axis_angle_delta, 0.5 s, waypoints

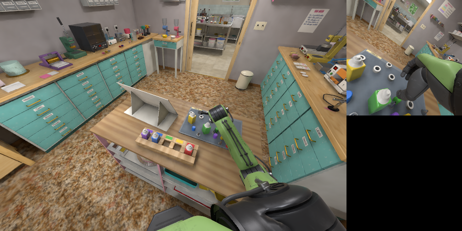R 529 -419 141, 12 -14 -98, 69 -70 18, 36, tips 15 21 124, 24 72 125, 6 72 125, -10 40 66. Base. Head -17 46. Camera 127 -24 686, 67 -21 -72, -30 -95 0

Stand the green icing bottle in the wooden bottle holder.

position: -0.1 3.1 -0.6; rotation: 0.65 0.49 -0.58 12.8; gripper: 3.6; thumb: 0.0 0.0 0.0; index: 0.0 0.0 0.0; middle: 0.0 -0.1 0.0; ring: 0.0 -0.1 -0.1
base: 0.0 0.0 0.0
